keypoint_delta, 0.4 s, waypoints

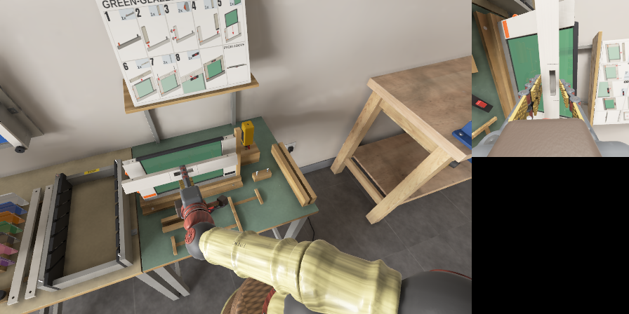R -166 631 419, -34 36 87, -9 -93 35, 40. Base. Head -19 52. Camera 868, 0 78 62, 100 0 0

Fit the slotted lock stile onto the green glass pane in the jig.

R493469501506435534512446502 B500500500
